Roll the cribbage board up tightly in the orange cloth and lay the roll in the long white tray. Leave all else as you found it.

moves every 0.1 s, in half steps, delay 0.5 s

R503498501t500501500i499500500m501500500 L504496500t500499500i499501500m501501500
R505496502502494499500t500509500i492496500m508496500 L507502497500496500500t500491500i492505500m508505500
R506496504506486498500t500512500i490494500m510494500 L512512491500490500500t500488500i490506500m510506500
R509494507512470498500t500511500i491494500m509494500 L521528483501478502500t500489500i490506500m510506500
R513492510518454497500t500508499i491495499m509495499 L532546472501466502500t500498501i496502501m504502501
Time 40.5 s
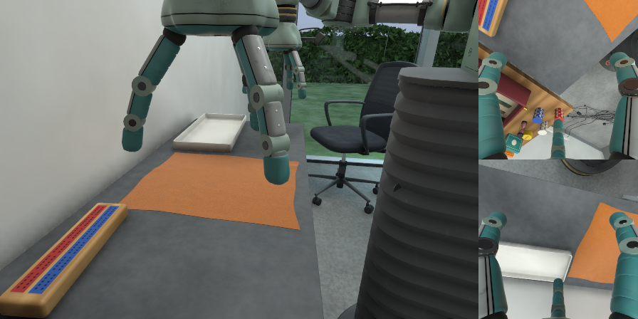C521 R523530439500600500453500411142t500418647i571541647m429541647e571481490 L494524316500600500546500589142t500582647i571459647m429459647e546455269

R516490513524440495500t500506500i491495500m509495500 L541560467501454502500t500490502i486508503m514508503
R518488514529430493500t500505500i491495500m509495500 L544570464500448500500t500501500i499500500m501500500
R520488518531426492500t500506500i490494500m510494500 L535568469500444500500t500500499
R520490518532424494500t500507500i490494500m510494500 L517560478500442500500t500502499i501499499m499499499
R521490520529424493500t500508500i496498500m504498500 L490544495503438501500t500489500i486508500m514508500
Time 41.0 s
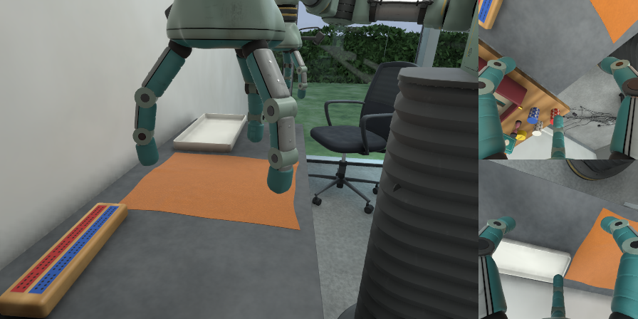C521 R524530440501600506468506405121t500431647i559534647m441534647e571477488 L497529313500600501536500593123t500570647i560466647m440466647e549460265

R522490519531424492500t500508500i496498500m504498500 L458530514501436502500t500498500i500500499m500500499
R520490518531426492500t500508500 L437520525501436502500t500501499i505498499m495498499
R519490516529428493500t500499500i494496499m506497499 L429514527501436502500t500506499e443680524
R520490518528428494500t500498500i499499500m501499500 L429512527503436501500
R522490519529428493500t500500499i498499500m502498500 L427510533503434501500
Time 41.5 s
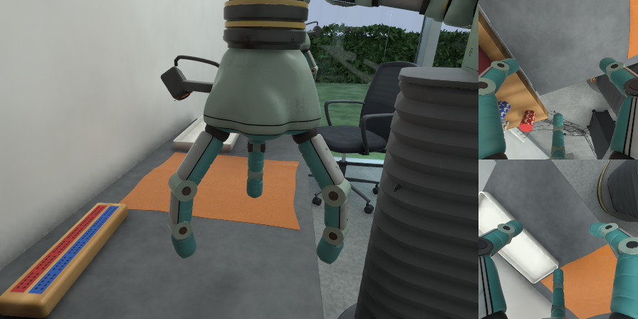C521 R528528445496596529523529407094t500441647i546526647m454526647e571465485 L502543307499600501493499600112t500567647i554468648m446468648e553466261

R525490520530426495500t500512499i488493498m512493498 L425510538501434502500
R523490521531426492500t500503500i501501500m499501500 L421508539499434503500e431556572
R523490521531424492500t500502500m497502500 L419510540499438503500e435530570
R523490521531424492500 L419510536501438502500e440514566
R523490521529424493500 L421514535501440502500e442508567
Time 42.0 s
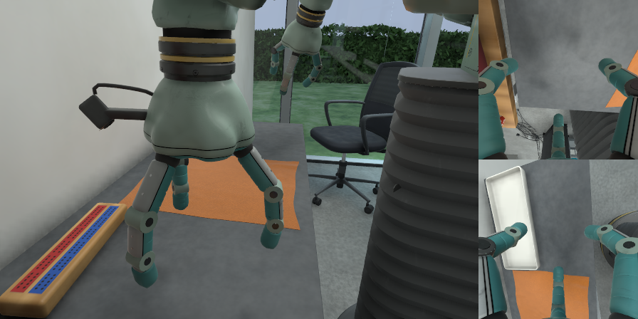C521 R531526449480588543570544443086t500445647i543525647m457525647e574454484 L486548313498600502446497584120t500568647i559467647m441467647e541498267

R523490521529424493500 L423516534501442502500e445502568
R522490519529426493500 L425516533500444504500e448500570
R521490520528430494500 L429514532500448504500e450498571
R520490518524440495500 L439512526501454502500e460494563
R514492514518454497500 L454508520501466502500e470494550
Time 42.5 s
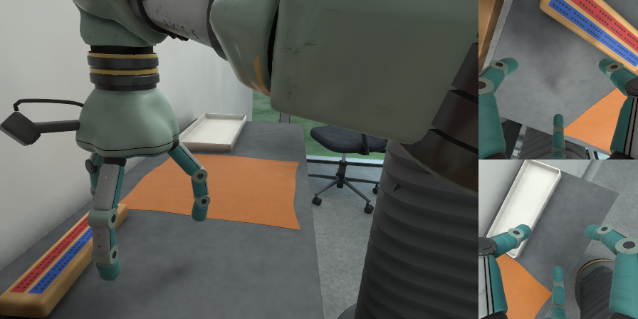C521 R535524454457578545589546503084t500450646i543525647m457525646e580445486 L467551321497600502413497548120t500568647i559467647m441466647e527506282

R510494509512470498500 L473504513501478502500e480498536
L488500507e487500522
hold
hold
hold
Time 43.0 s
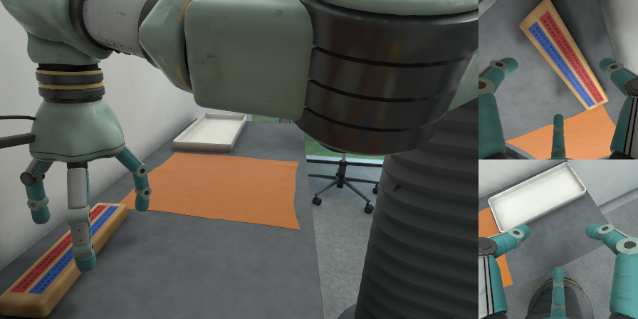C521 R538522457440573534576537554084t500450646i543525647m457525646e590440493 L452555327496600501401496512120t500568647i559467647m441466647e518504296

hold
hold
R505496502
L504494500
hold
hold
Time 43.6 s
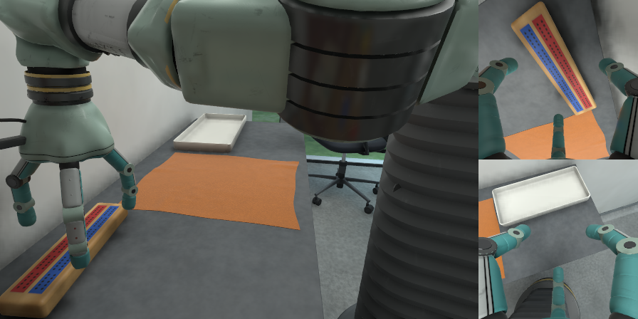C521 R538522458439572532572535560084t500450646i543525647m457525646e592440494 L450555328495600500400495508120t500568647i559467647m441466647e516504298

hold
L503500501t500497500i499500500m501500500
L504504500t500489500i492504500m508504500
L505514502t500487500i490505500m510505500e499500503
L505522502i490505500m510505500
L503526503t500495500i490505500m510505500
L503526501500498500500t500498500i490506500m510506500
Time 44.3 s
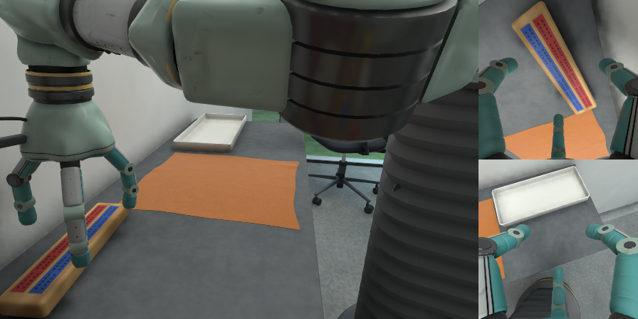C521 R538521458439572532572535560084t500450646i543525647m457525646e592439494 L450555328495600500400495508120t500568647i559467647m441466647e517504297

L504522500t500497500i490506500m510506500
L504514500t500494500i490506500m510506500
L503506503t500492500i490506500m510506500
Lt500491500i490506500m510506500
L503498501t500488500i490506500m510506500
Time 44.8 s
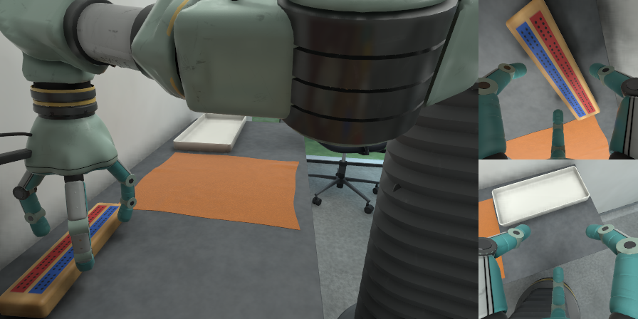C521 R538521458439572532573535560084t500450646i543525647m457525646e592439494 L450560328495600500400495508090t500555647i545474647m455474647e517505297

Lt500488500i495503500m505503500
Lt500501500i500501500m505503500
Lt500496499i494505498m506505498
Lt500490497i487509495m512509495
L503496501t500484496i483511493m515511493
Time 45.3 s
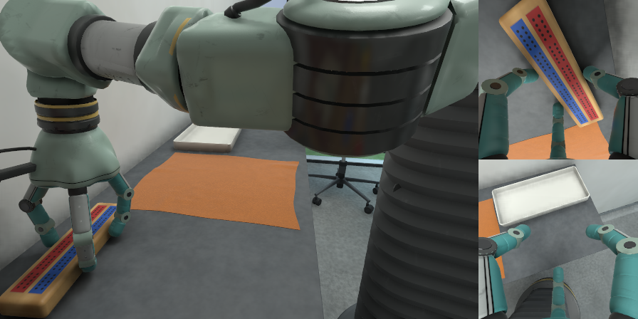C521 R538521458439572532572535560084t500450646i543525647m457525646e592439494 L450563328495600500400495507062t500545647i531482647m469482647e517507298

L503488501t500484497i487510495m512510495
L505476502t500482496i492511496m508511496
L509458507t500484497i491510496m509510496
L517446515i492510496
L532442537e499468492
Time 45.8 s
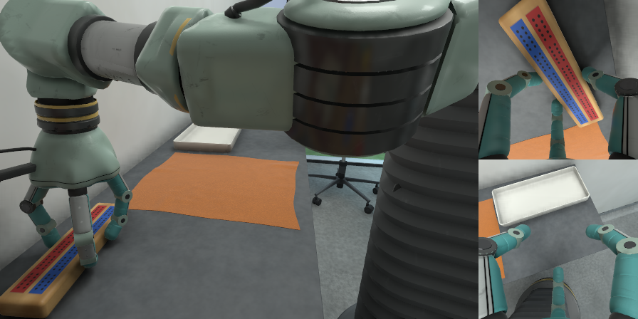C521 R538521458439572532573535560084t500450646i543525647m457525646e592439494 L450563328495600500400495507051t500544647i523483645m477483645e517507298

L551448560500502500500
L572462586500504500500
L587476602500506500500
L595488611500508500500
L598494614500510500500
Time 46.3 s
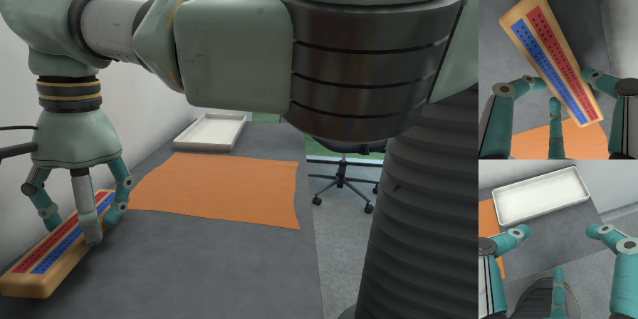C521 R538521458439572532573535560084t500450646i543525647m457525646e592439494 L453555331495600500400495507046t500544647i518484644m482484644e517503296

L599496616500510500500
L599498616502510499500
L595502611502508499500e476516561
L587510602502506499500e477512563
L575518589499504498500e478506560
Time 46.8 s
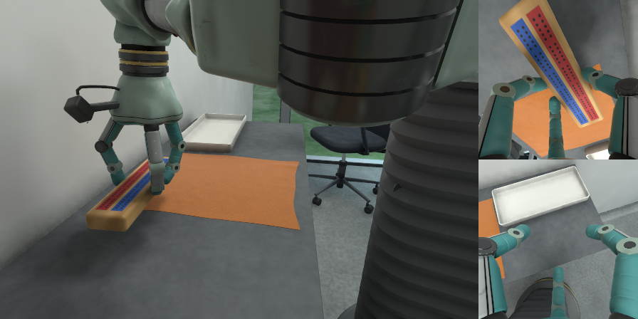C521 R538522458439572532573535559084t500450646i543525647m457525646e592439494 L470550353495600500401495512045t500544647i518484644m483484644e516502297

L564524576
L548522558
R504498500 L535518540
L521508520
hold
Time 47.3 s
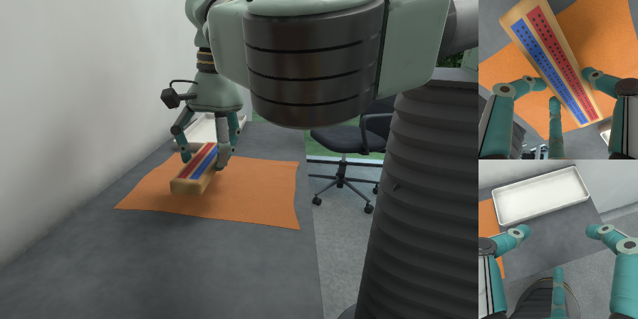C521 R538522458439572532573535559084t500450646i543525647m457525646e592439494 L488552375495600501402494518045t500544647i518484644m483484644e512505307

hold
Lm505510497
hold
hold
L503504501
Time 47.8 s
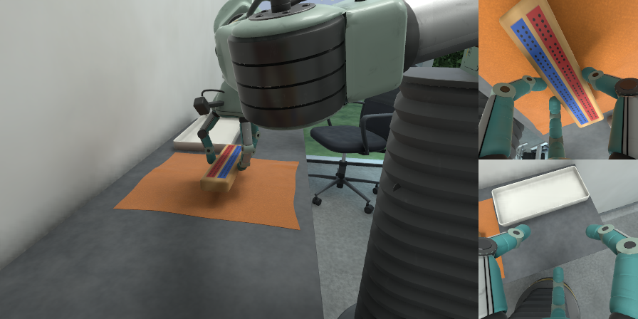C521 R539522458439572532573535560084t500450646i543525647m457525646e592439494 L497557385495600500402495518045t500544647i518484644m483484644e510508316

L503512501
L503524501e501504497
L502530499e502506499
L502528499501500502500
L504520499
L506510500
L512502498
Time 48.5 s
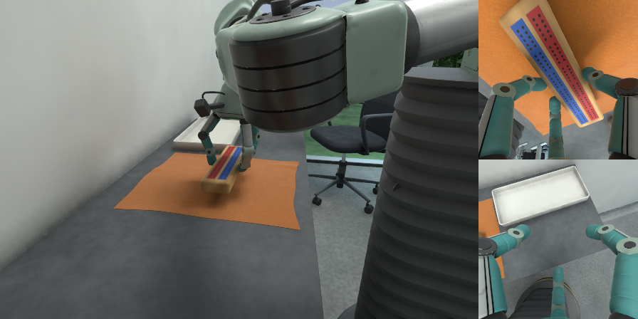C521 R539522458439572532573535560084t500450646i543525647m457525646e592439494 L497558385495600501402495518046t500544647i518484644m482484644e510509316

L521500498
L530500495
L536500494499498498500
L538500494
L538500494499498498500
